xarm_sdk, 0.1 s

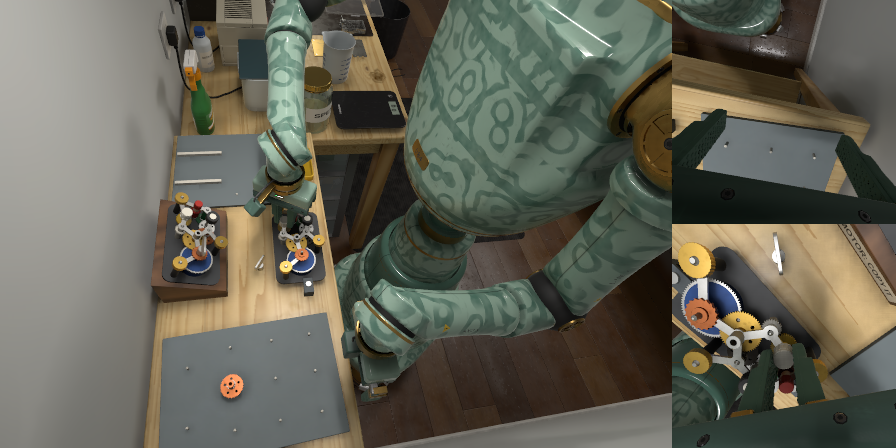R 380 -29 75, 1 1 -100, 83 -55 0, 19. L 298 278 91, 0 1 -100, 9 100 1, 110. Base. Camera 449 394 731, -22 -50 -84, -97 23 12
right.set_servo_cartesian([379.7, -28.8, 75.1, -180.0, -0.8, 56.5])
right.set_gripper_position(143)
left.set_servo_cartesian([298.3, 277.6, 91.4, 179.6, 0.2, 174.7])
left.set_gripper_position(850)
base.move(0.0, 0.0, 0.0)

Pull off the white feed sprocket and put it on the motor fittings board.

right.set_servo_cartesian([379.6, -28.6, 85.0, -180.1, -0.8, 56.5])
right.set_gripper_position(67)
left.set_servo_cartesian([297.9, 277.4, 91.9, 179.6, 0.2, 174.7])
base.move(-0.1, 0.0, 0.0)
